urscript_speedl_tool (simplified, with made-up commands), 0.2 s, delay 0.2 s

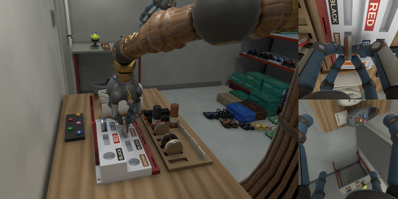R 34 117 1249, -37 91 16, -68 -39 62, 195, tips 0 -110 179, 109 0 179, 0 109 179, -109 0 179. L -88 425 765, -4 99 13, -48 10 -87, 24, tips 0 22 177, 22 -2 176, 3 -21 177, -20 2 177. Camera 531, 1 40 91, 100 -3 0

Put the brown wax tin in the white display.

right: speedl(in_tool([0.000, 0.000, 0.000, 0.00, 0.00, 0.00]), a=5)
right: rq_move(0)
right: set_thumb([0.000, 0.000, 0.000])
right: set_index([0.000, 0.000, 0.000])
right: set_middle([0.000, 0.000, 0.000])
right: set_ring([0.000, 0.000, 0.000])
left: speedl(in_tool([-0.012, -0.011, 0.017, -0.04, 0.00, 0.05]), a=5)
left: rq_move(243)
left: set_thumb([0.000, 0.000, 0.000])
left: set_index([0.000, 0.000, 0.000])
left: set_middle([0.000, 0.000, 0.000])
left: set_ring([0.000, 0.000, 0.000])
